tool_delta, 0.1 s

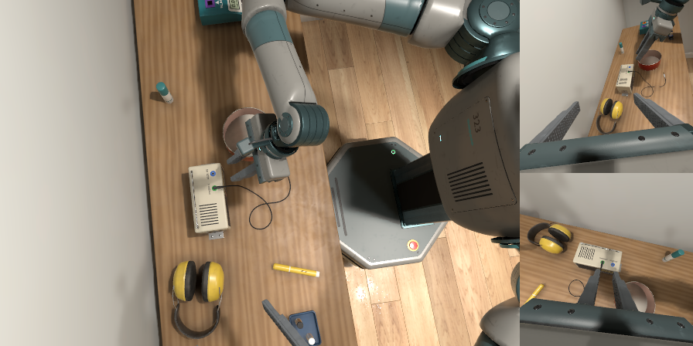R -54 814 161, -49 86 -12, -22 1 97, 30. L -42 672 -154, -52 67 53, 83 26 49, 128. Camera 1806, 0 98 18, 100 0 0

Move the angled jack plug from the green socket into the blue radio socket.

R500479524494497508500 L500500500
